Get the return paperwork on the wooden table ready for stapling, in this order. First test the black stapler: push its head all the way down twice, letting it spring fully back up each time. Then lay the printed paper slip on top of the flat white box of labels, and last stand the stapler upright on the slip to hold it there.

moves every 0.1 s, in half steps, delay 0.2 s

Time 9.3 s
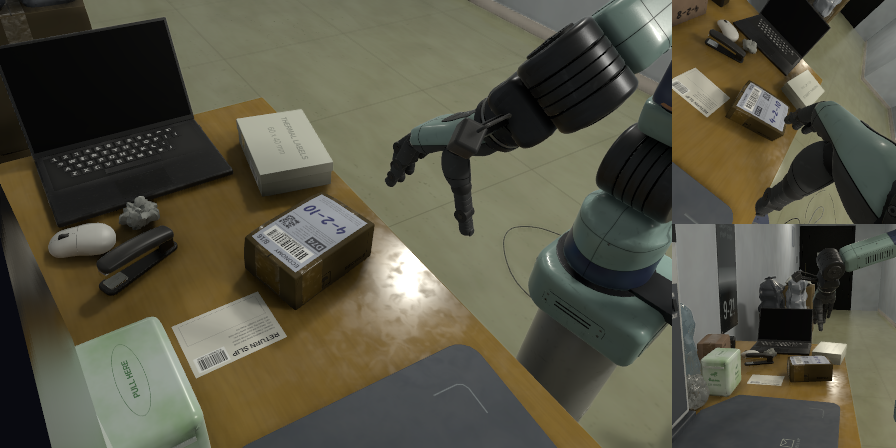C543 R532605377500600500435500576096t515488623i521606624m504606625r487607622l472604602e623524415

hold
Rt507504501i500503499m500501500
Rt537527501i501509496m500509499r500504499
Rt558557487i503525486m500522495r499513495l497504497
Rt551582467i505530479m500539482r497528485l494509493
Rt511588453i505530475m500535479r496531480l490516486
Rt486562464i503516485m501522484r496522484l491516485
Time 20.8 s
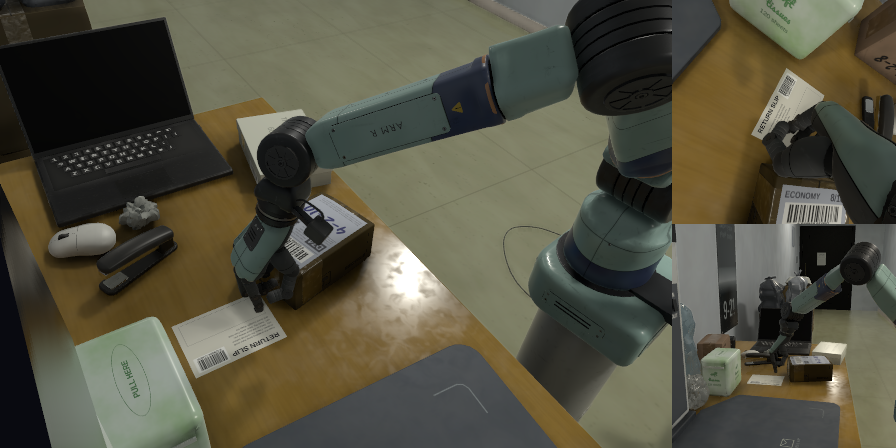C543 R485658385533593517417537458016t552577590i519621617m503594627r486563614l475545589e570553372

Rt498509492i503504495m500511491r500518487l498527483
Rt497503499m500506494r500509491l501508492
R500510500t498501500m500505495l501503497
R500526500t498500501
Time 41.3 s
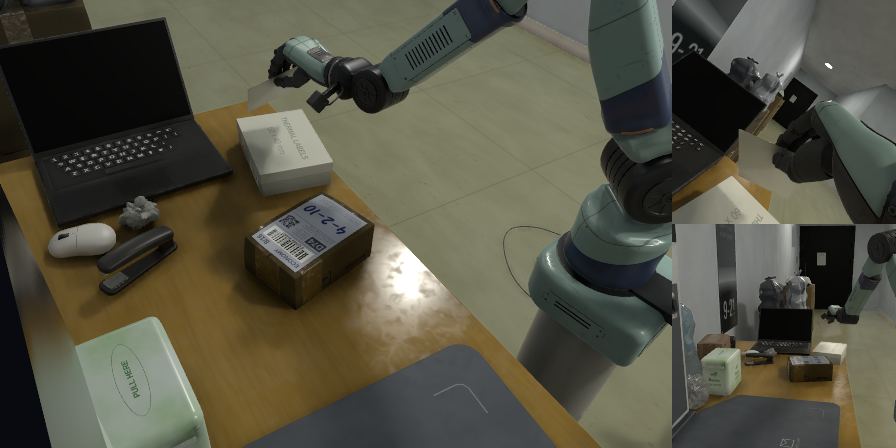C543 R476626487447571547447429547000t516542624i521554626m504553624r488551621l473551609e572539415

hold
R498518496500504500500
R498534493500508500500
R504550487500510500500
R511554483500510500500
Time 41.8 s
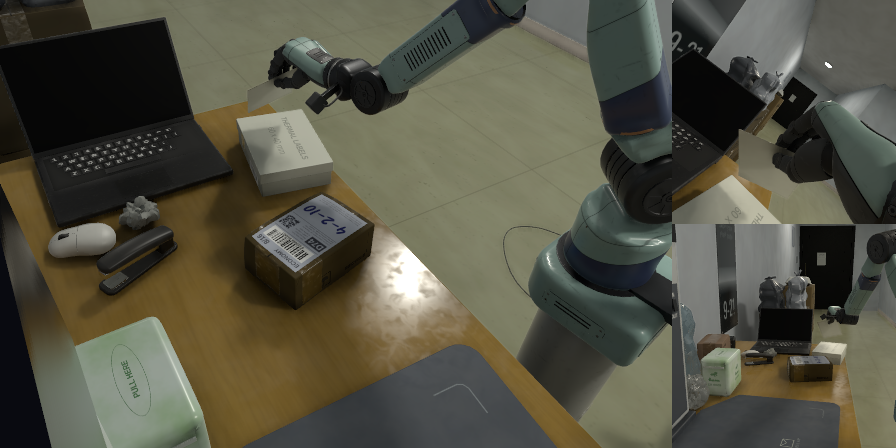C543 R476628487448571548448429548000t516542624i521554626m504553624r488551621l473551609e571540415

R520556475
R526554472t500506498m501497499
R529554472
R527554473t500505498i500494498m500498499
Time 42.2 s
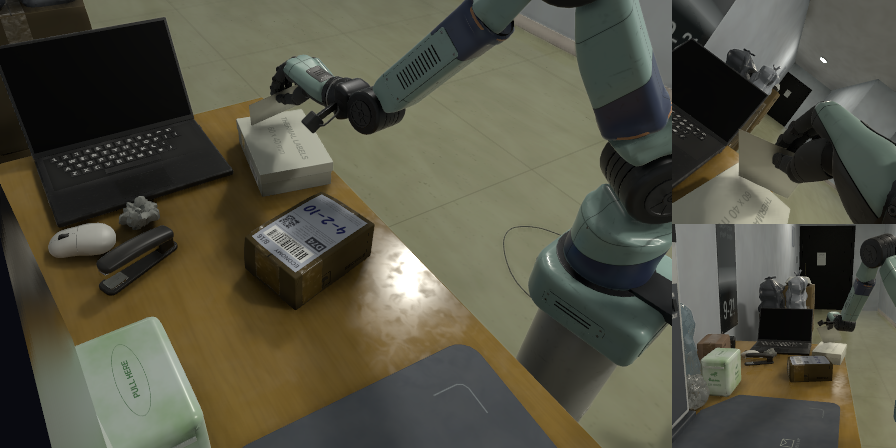C543 R478635484450571550450429550000t516542624i521554625m504553624r488551621l473551609e566543413

R523558478t500502499i500498499m499500499r500499500
R518560481t500499500i500502500m499502500r500501500l500501500
R511558488t500498500i500504500m500504500r500504500l500504500
R507552493499500499500t500496500i500505500m500506501r500506500l499505500
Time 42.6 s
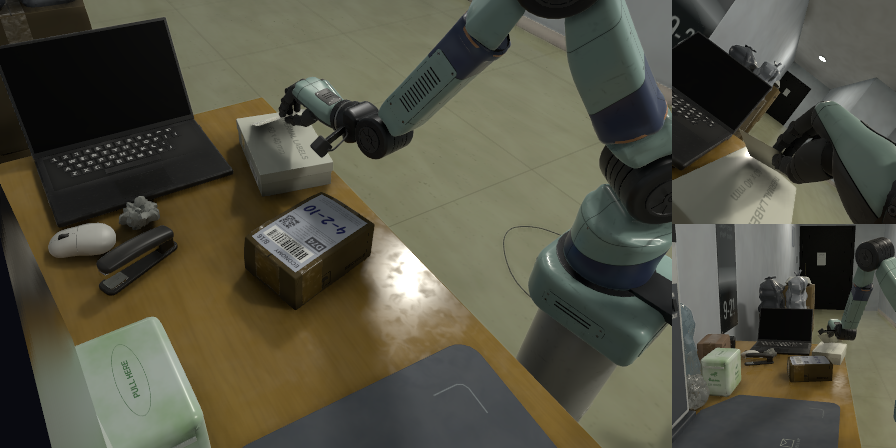C543 R483645480450571550450429550000t515540624i521554625m504553624r488551621l473551609e561547412

R500542500493500493500t500487500i500514500m500512501r500515500l500517500
R496532504487500485500i500511500
R493518507478500477500t500492500i500507500
R496508504472500471500
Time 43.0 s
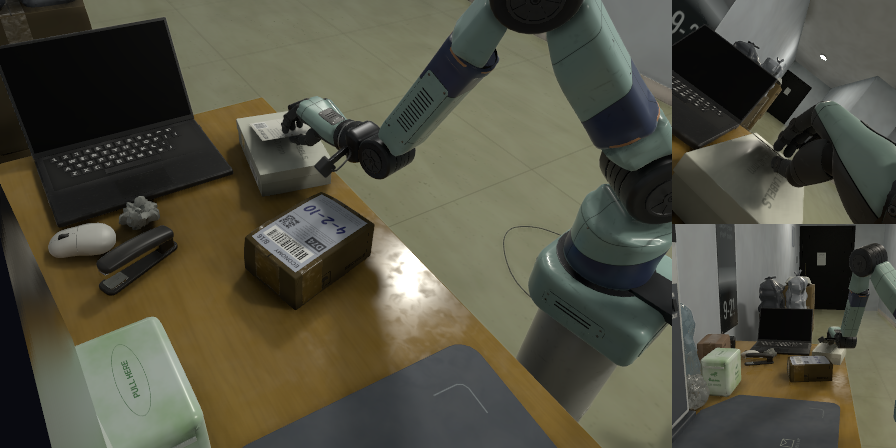C543 R483653479452573548448432552020t515530624i521566625m504564625r488564621l472565609e558550413

R499502501467500467500
R504502496466500466500
R507502493465500465500e533474484
R509504490466500466500
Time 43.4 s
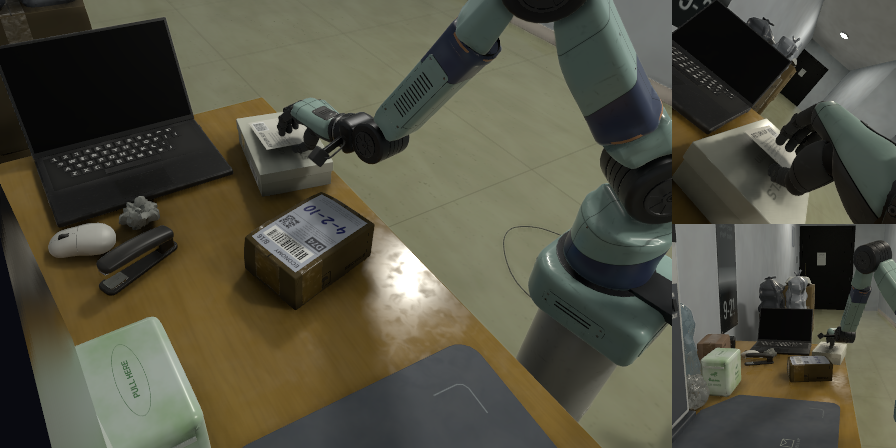C543 R483655480463585537440448560025t515527624i521567625m504566625r488567621l473569609e563545414

R507502490475500477500
R505500494485500486500
hold
R501500499
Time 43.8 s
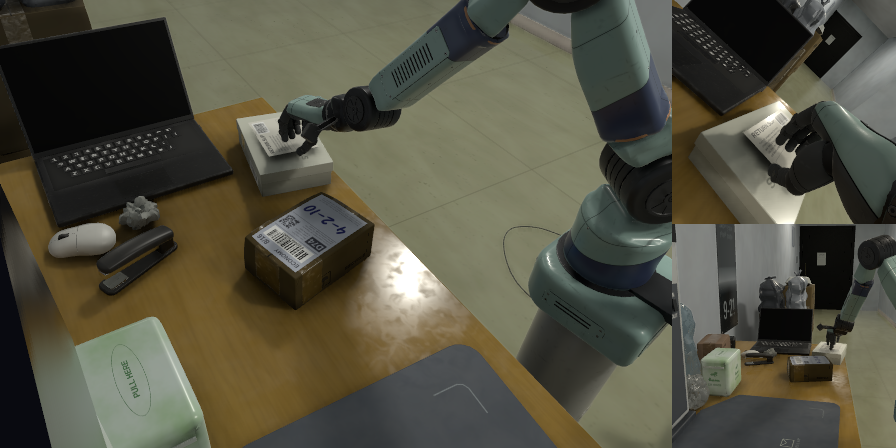C543 R485655478478595522433469567025t515527624i521567625m504566625r488567621l473569609e566543411

hold
hold
R497482489499498499500t500488500i500511500m500512500r499512500l500511500
R489464476497496497500t500487500i500512500m500513500
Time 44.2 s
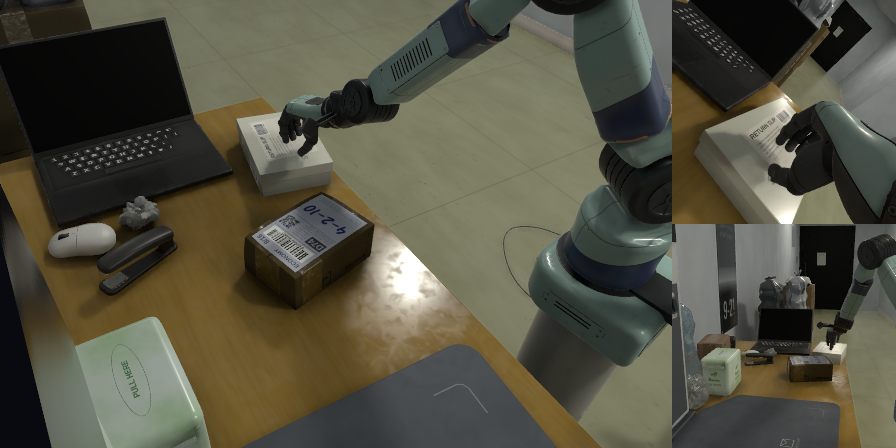C543 R485655477479596521433471568025t515527624i521567625m504566625r488567621l473569609e566543410

R470450453494494495500r500510500l500510500
R446448432494492492500r500504500
R423452410493490490500l500502500
R406458395493488490500
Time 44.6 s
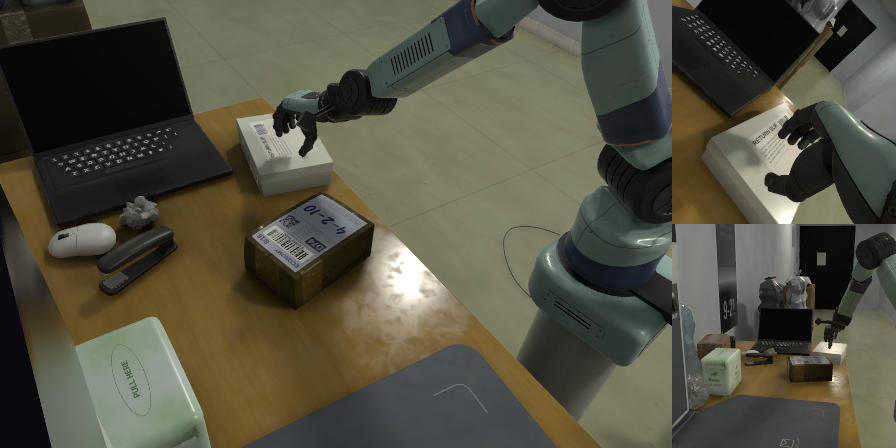C543 R482650472481597518430474567049t515515624i521579625m504579625r488579621l472581609e567544399

R399468391491488492500
R396478391493488490500
R396488394493488490500
R394494394493488490500
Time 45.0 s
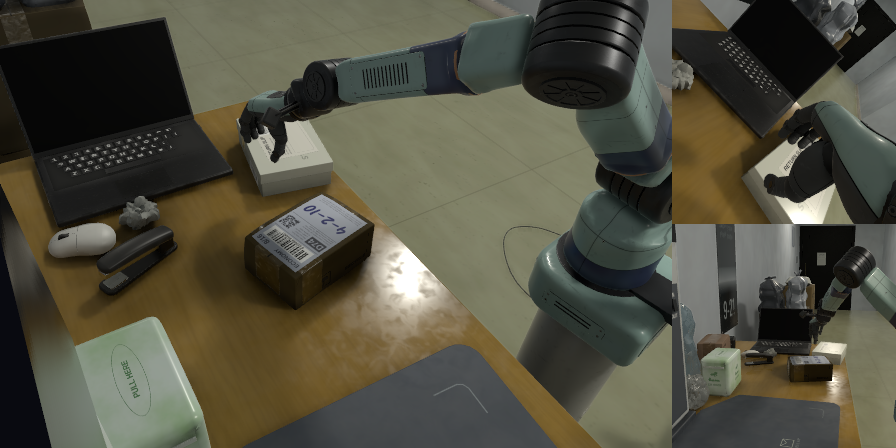C543 R467644455485598512425481563050t515514624i521579625m504579625r487580621l472582609e561559375

R394500397493488490500
R394506397493488490500e458574481
R394512397493488490500
R392518398493488490500
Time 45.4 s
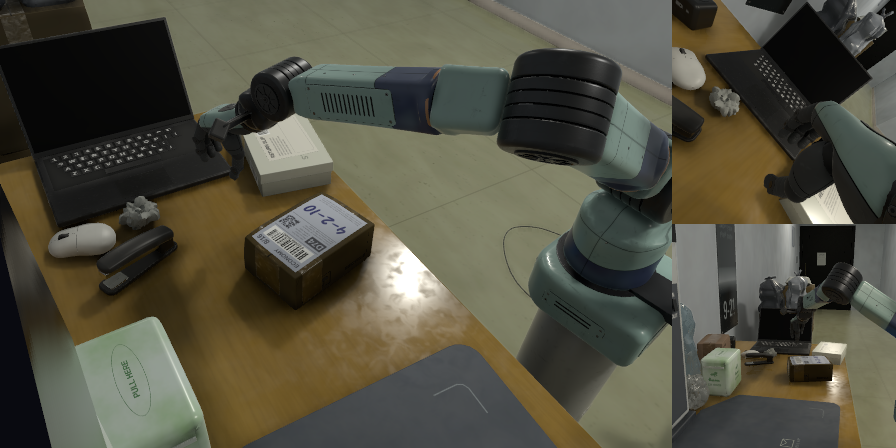C543 R448644437491599507419489558050t515514624i521579625m504579625r487580621l472582609e555571368

R394522403493490490500
R398528407493490490500
R413534417494490492500e450572530
R428538431494492492500e456566530
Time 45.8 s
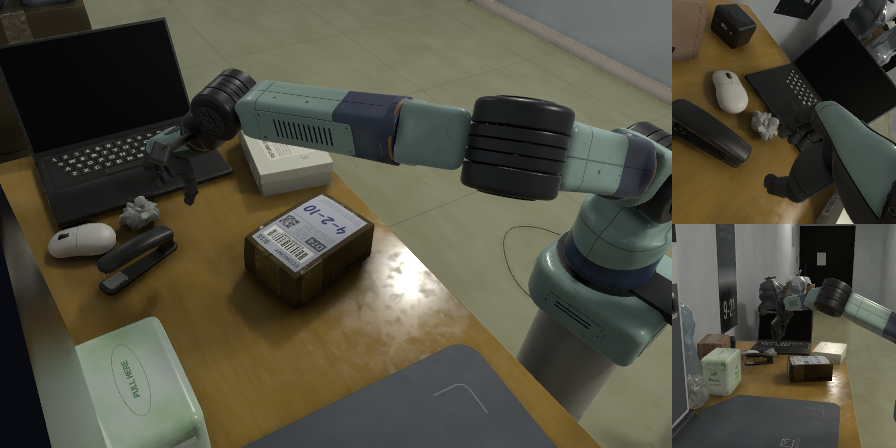C543 R432647421496600503416496554050t515514624i521579625m504579625r487580621l472582609e547583370

R450538451494494495500
R468534470496496496500
R484524485
hold
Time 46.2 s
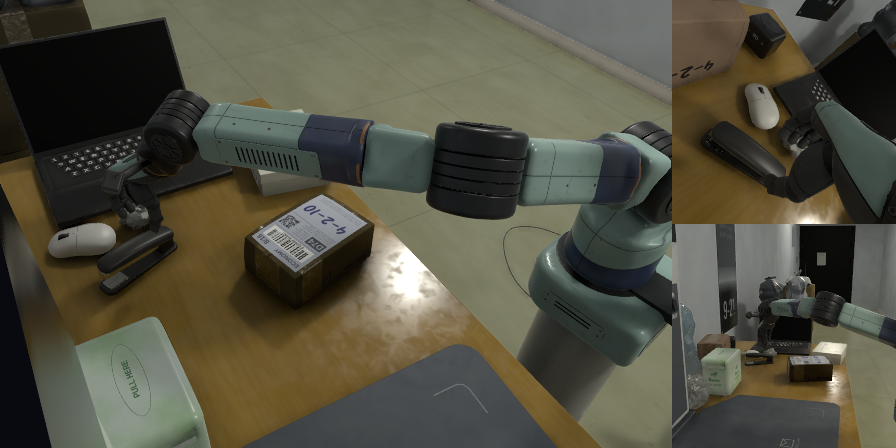C543 R424653413500600500414500551050t515514624i521579625m504579625r487580621l472582609e541592374

hold
hold
hold
R500514500
R500530500
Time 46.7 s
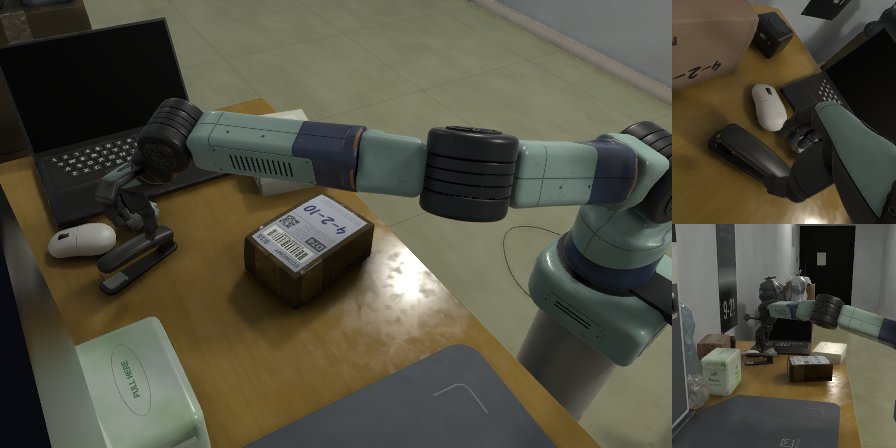C543 R424654413500600500414500551050t515514624i521579625m504579625r487580621l472582609e541593375

R501544499500498500500
R501550499t500506500i500495500m500495500r500495500l500495500
R500544500
R500534500i500495500m500495500r500495500
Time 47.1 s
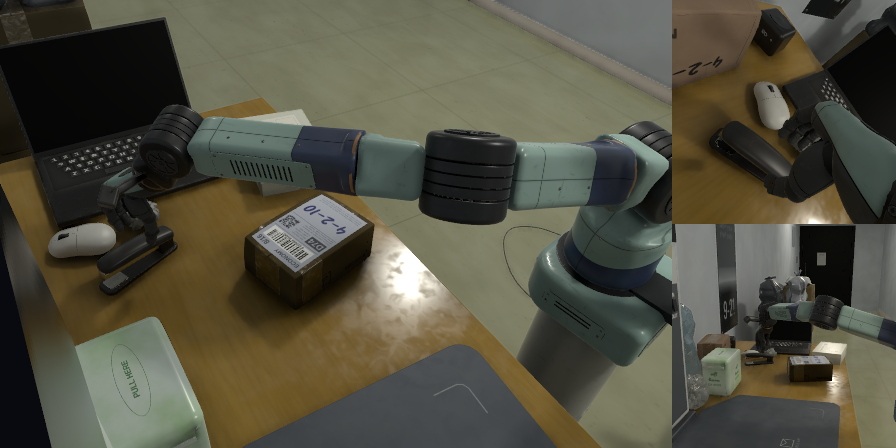C543 R424660413500600500414500550048t515515624i521578625m504578625r487579621l472581609e540595375

R500520500t500503500m500499500l500498500
Rt500501500m500499500
R500506500t500503500i500497500m500499500
R500502500t499500500i499500500
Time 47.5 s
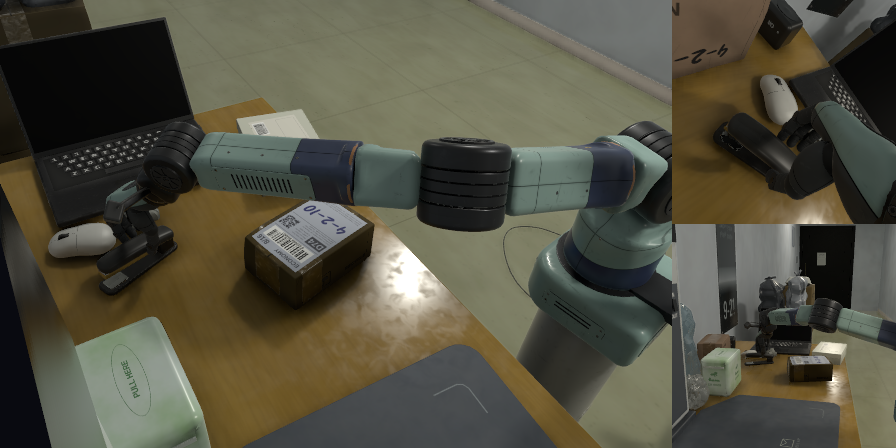C543 R424664413500600500413500550039t516520624i521574625m504574625r487574621l472576609e540597374

Ri500501500
Ri500501500
Rt500504500i500495500m500495500r500496500l500495500
hold
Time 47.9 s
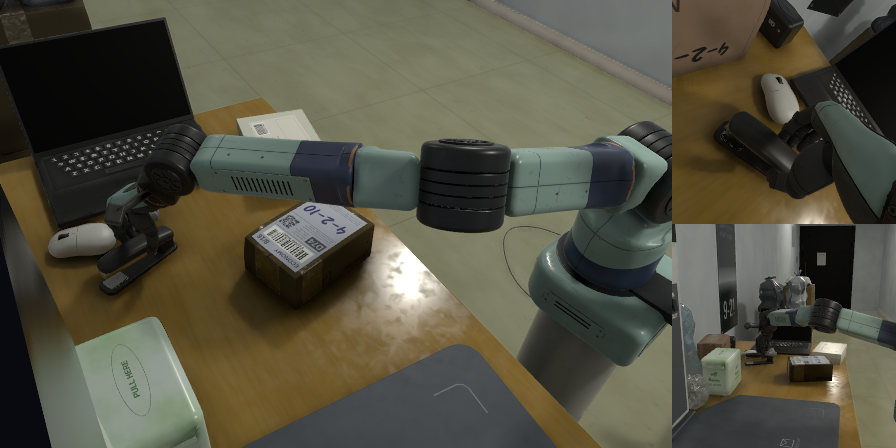C543 R424664413500600500413500550038t515521624i521573626m504573625r487574621l472576609e540597374

Rt500504500i500494500m500495500r500496500l500495500
Rt500505499i500496499m500499499r500494500l500495500
Rt502519495i500489497m501496498
Rt503531489i499483495m501493497
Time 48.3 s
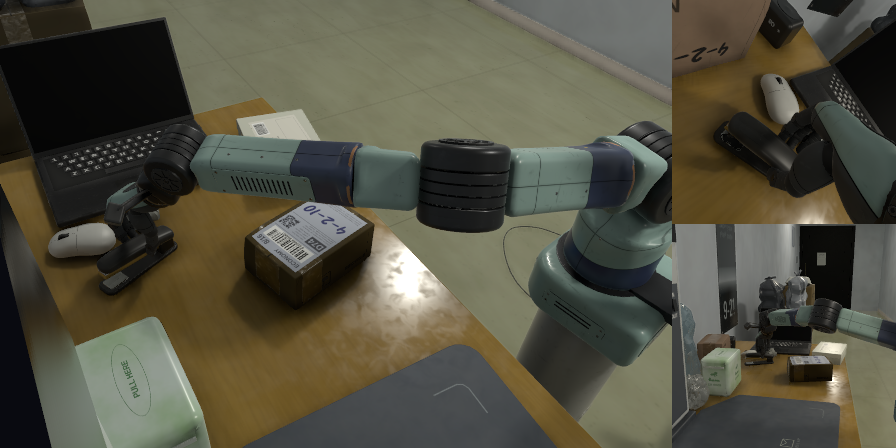C543 R424664413500600500413500550033t515522624i521571626m504570625r487569621l472570609e540597374

R500488500t503534487i499481494m500491497r501496499
R501462501i499480494m500490497r501495499l500498500
R505428507500496500500e509464502
R511394518500488500500i500479494e516438509
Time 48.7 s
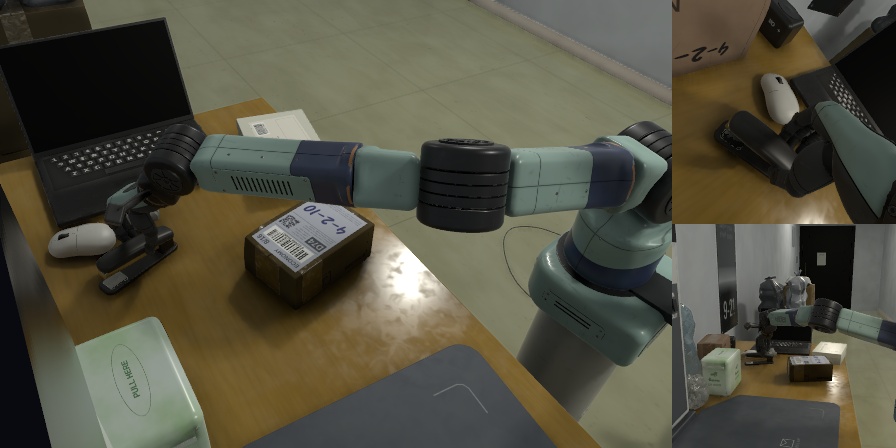C543 R424663413500600500413500550030t516525624i520570626m504569625r488567622l472567609e540596375

R521374533500478500500r500495498
R533368552500470500500
R546374572500464500500
R556390590500460500500
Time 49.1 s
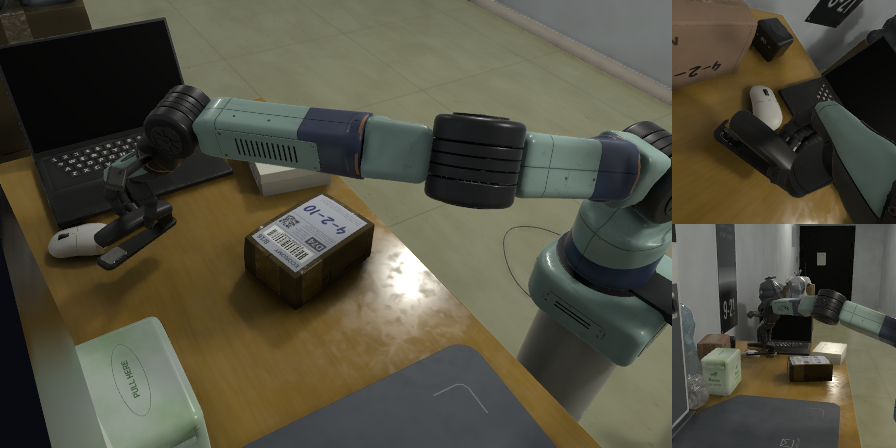C543 R427643418500600500408500540030t516525624i521570626m504569625r487567621l472566609e543584377

R567410605500458500500e538388573
R574428614500458500500
R579448621500458500500
R582462627500458500500
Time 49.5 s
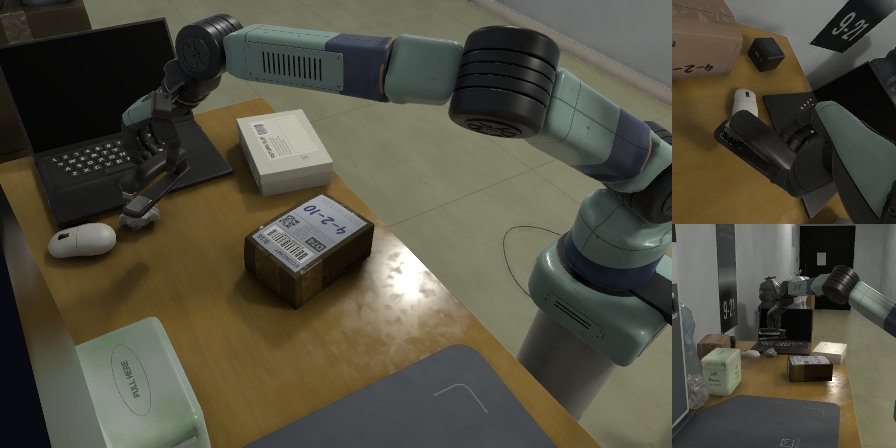C543 R436630432500600500402500521030t516525624i521571626m504569625r487567621l472566609e549566388

R583478628500458500500e530438601
R585490629500458500500e524452601
R585502629500458500500e517468600
R583512631500458500500
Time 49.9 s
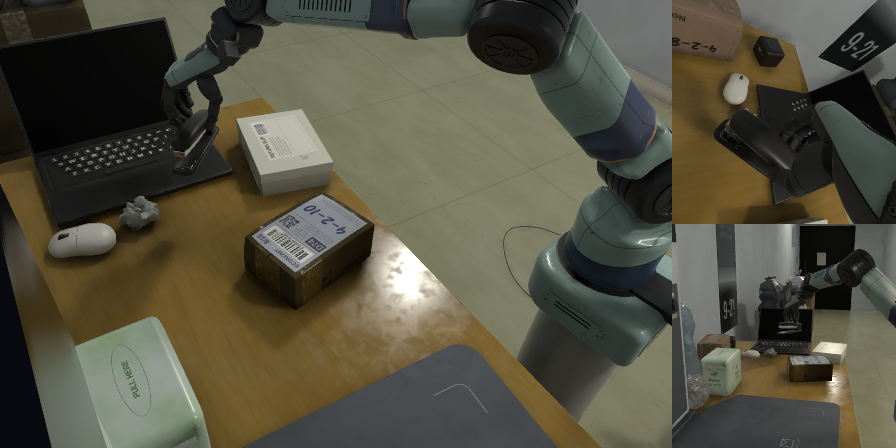C543 R449626452500600500400500499030t516525624i521571626m504569625r487566621l472566609e554555403

R582522630500458500500
R580532628500458500500
R580542625500458500500e496516605
R577550620500460500500e490528602
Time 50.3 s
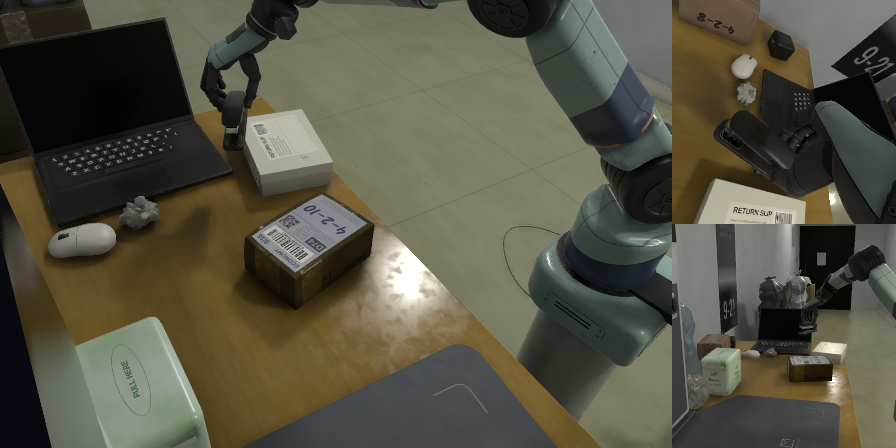C543 R463630475500600500404500474030t516526624i521571626m504569625r487566621l472566609e555552420

R570560607500464500500t501532488r501497499e488536592
R559564590500470500500e488536581
R542562566500480500500e489534563
R527556541e489528542
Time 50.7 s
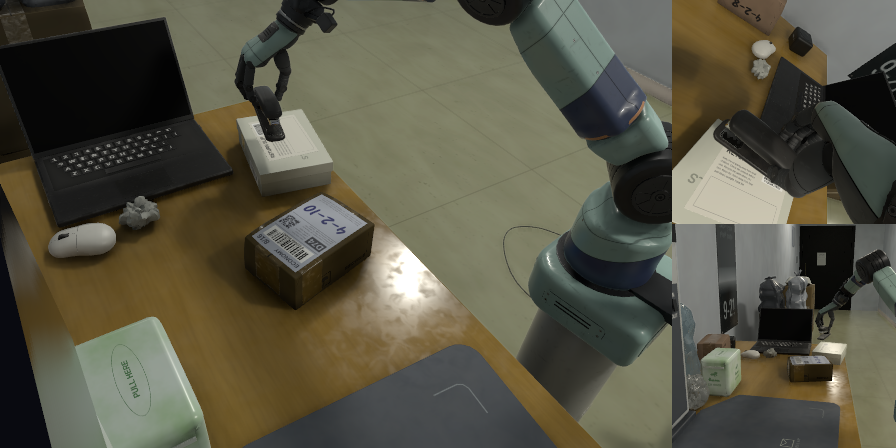C543 R474639491500600500410500456030t515525624i521570626m504569625r488567621l472566609e554557435

R515542522
R507524510500498500500
hold
hold
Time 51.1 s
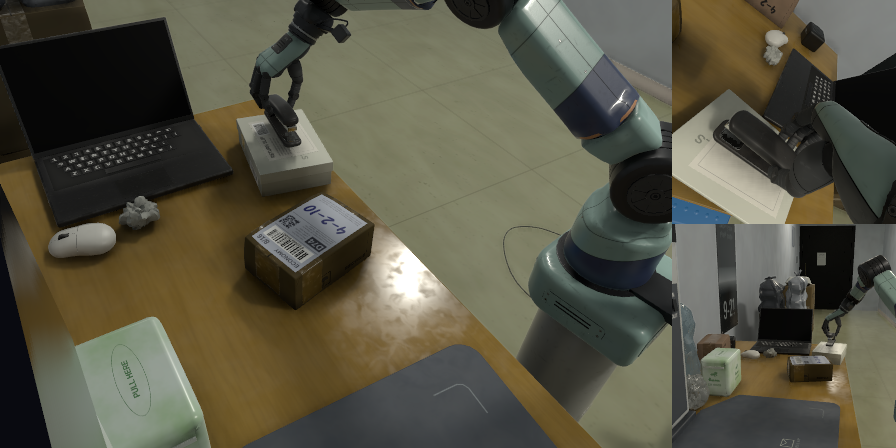C543 R477645495500600500412500453030t515525624i521570626m504569625r488567621l472566609e552560440

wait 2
R499508501
R496516502
R496522502
R497520500
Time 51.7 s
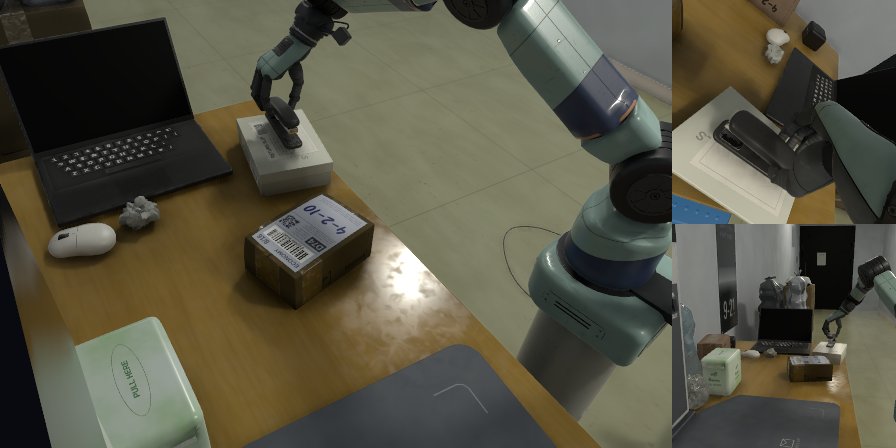C543 R477646495500600500412500453030t515525624i521570626m504569625r488567621l472566609e552561441

R499516501
R500512500
R500508500
hold
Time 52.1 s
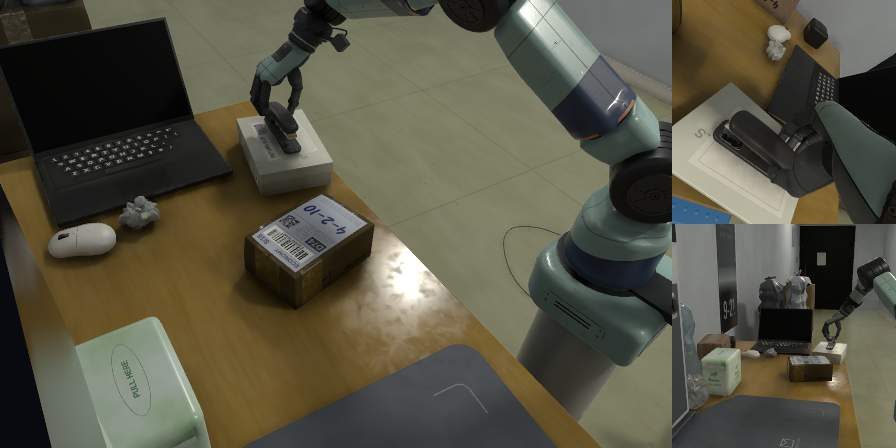C543 R476649496500600500412500453030t515525624i521570626m504569625r488567621l472566609e551562441

hold
R500498500
hold
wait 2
R500500500t500520494i499487497m500494498r500498500
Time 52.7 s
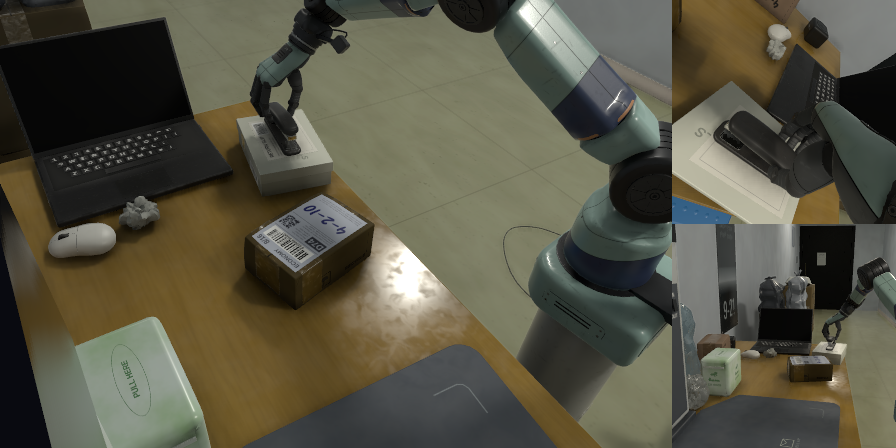C543 R476649496500600500412500453030t515525624i521570626m504569625r488567621l472566609e551562441

Rt500503500i500498500m500499500r500499500
Rt500498500i500502500m500502500r500502500l500502500
Rt500497500i500504500m500504500r500504500l500504500
Rt500493500i500507500m500507500r500506500l500511500
Rt500493500r500507500l500511500
Rt500496500i500501500m500502500
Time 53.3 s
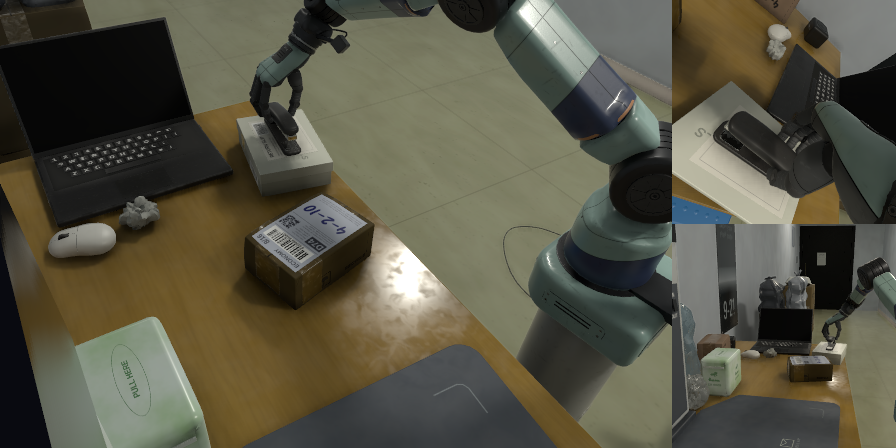C543 R476649496500600500412500453036t515522624i521574626m504572625r488570621l472568609e551562441

Rt499500500
R500496500t500492500i500507499m500508500r500510501l501510500
R500484500t500480500i500520499m500520500r500521501l500519497
R501464499m500519500l500517496
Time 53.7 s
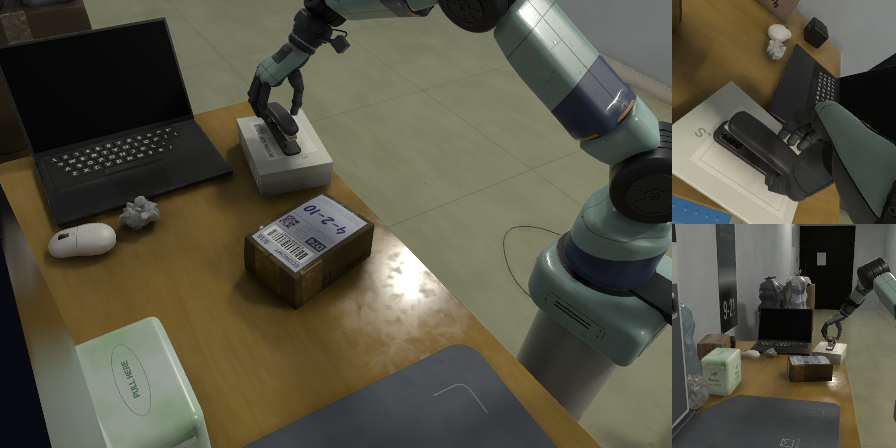C543 R476649496500600500412500453044t515517624i521576626m504576625r488576621l472578609e551562441

R506438497i500512500r500512499
R514414491
R529398483e537446469
R546392474m500501500e548436460
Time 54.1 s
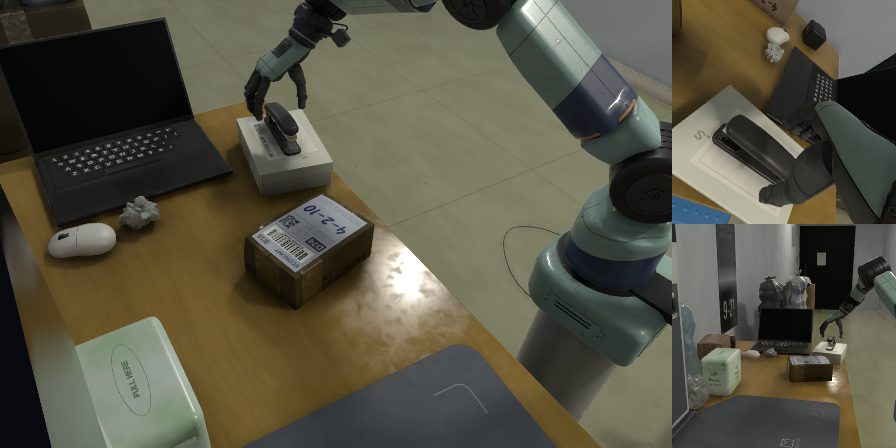C543 R477642495500600500412500453084t515497624i521597625m504596625r488597622l473595607e554559440

R560396468e556432454
R564406463e560432455
R562420465e559440459
R554436468e554450465
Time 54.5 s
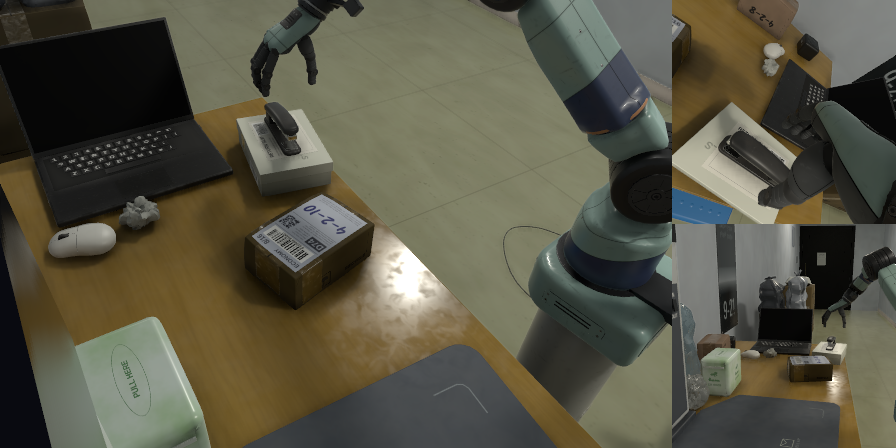C543 R485625491500600500412500453085t515497624i521597626m504597625r488597621l473595607e562549434

R544450475e544462473
R533466482e532474480
R519480488
hold
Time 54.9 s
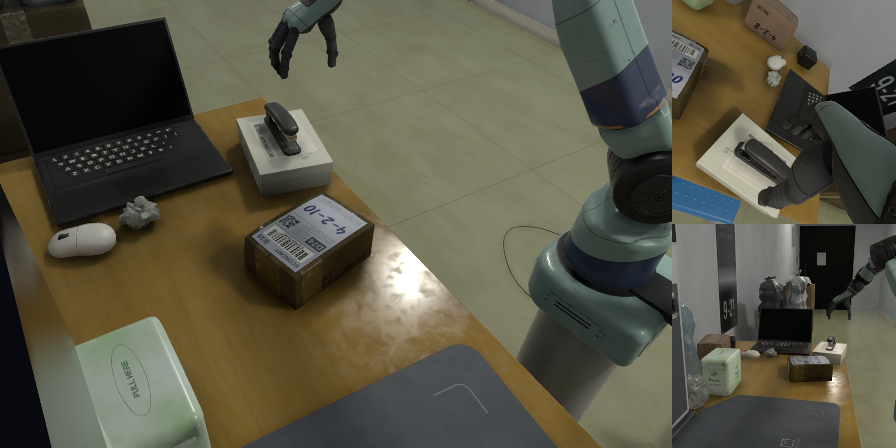C543 R492616486500600500412500453085t515497624i521597626m504597625r488597621l473595607e570541429

hold
hold
hold
hold
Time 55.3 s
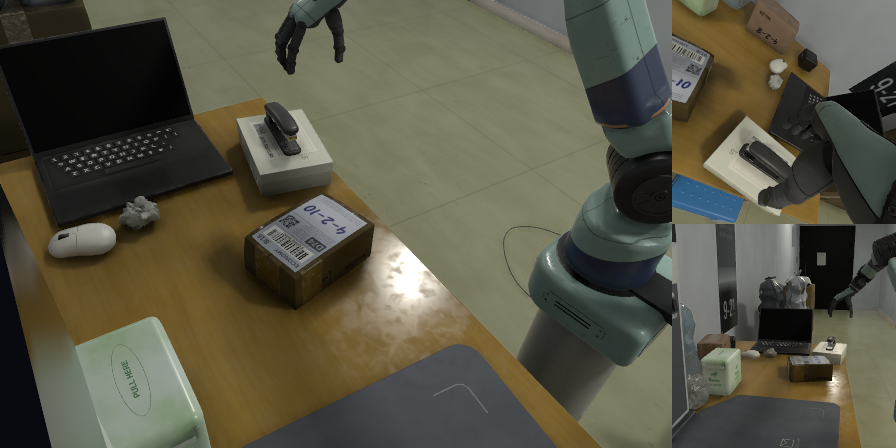C543 R494615486500600500412500453085t515497624i521597626m504597625r488597621l473595607e571541428

hold
hold
hold
hold
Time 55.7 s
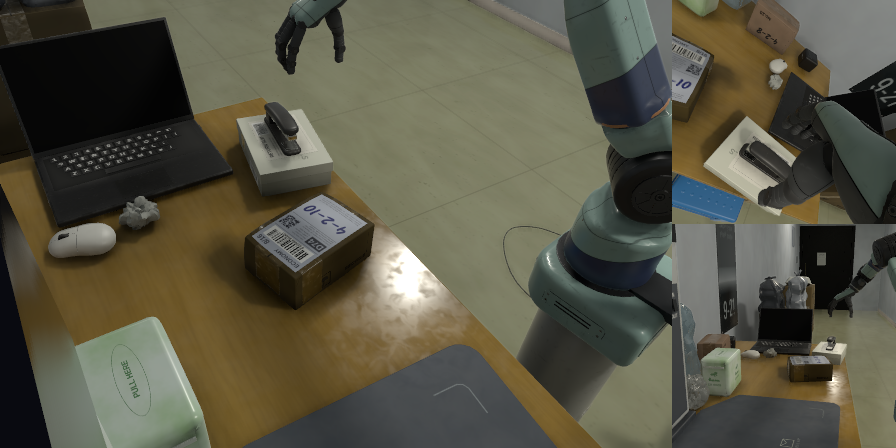C543 R494615486500600500412500453085t515497624i521597626m504597625r488597621l473595607e571541428

hold
hold
hold
hold
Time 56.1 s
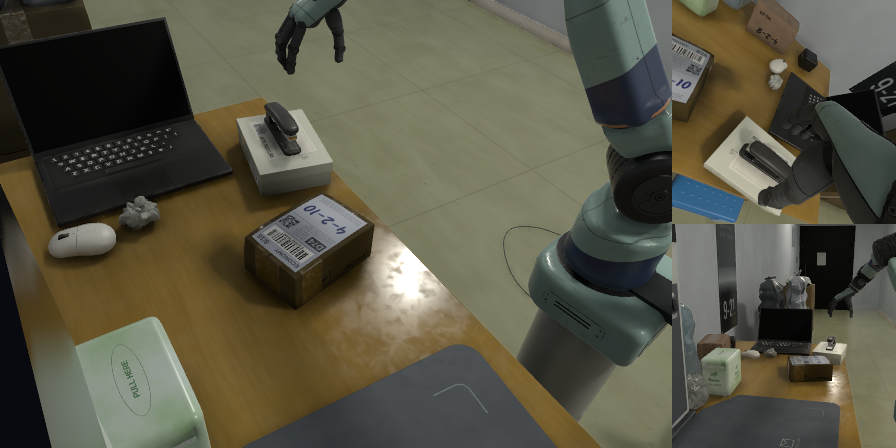C543 R494615486500600500412500453085t515497624i521597626m504597625r488597621l473595607e571541428

done
